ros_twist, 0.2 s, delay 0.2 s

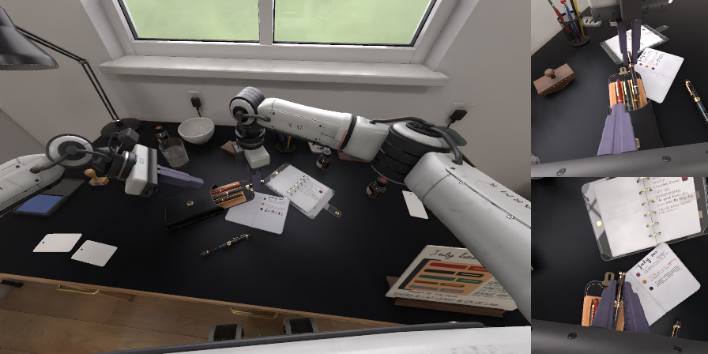R 511 4 48, 1 -1 -100, -95 -33 -1, 13. L 497 172 82, 24 -67 -70, -95 -33 -1, 0. Base. Camera 149 -5 483, 67 -4 -74, -7 -100 0

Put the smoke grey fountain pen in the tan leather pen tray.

right_twist: {linear: {x: -0.015, y: 0.046, z: -0.054}, angular: {x: 0.00, y: 0.00, z: 0.00}}
right_gripper: {position: 0.000}
left_twist: {linear: {x: 0.000, y: 0.000, z: 0.000}, angular: {x: 0.00, y: 0.00, z: 0.00}}
left_gripper: {position: 0.000}
cmd_vel: {linear: {x: 0.000, y: 0.000}, angular: {z: 0.00}}
